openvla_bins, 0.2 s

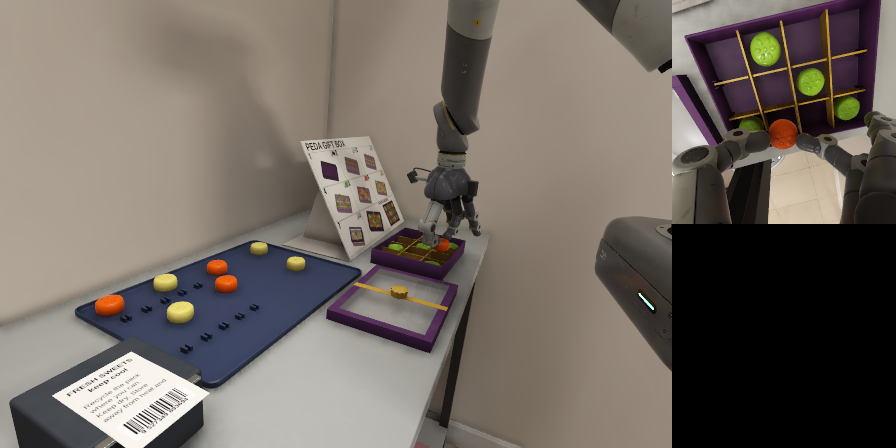R 244 40 865, -2 94 33, 71 -21 67, 30, tips 0 -29 158, 30 109 168, 0 24 160, -30 115 165. Base. Camera 1156, 6 -96 -29

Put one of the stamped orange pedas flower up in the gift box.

128 129 128 128 128 128 26 128 128 128 128 128 128 128 128 128 128 128 128 128 128 128
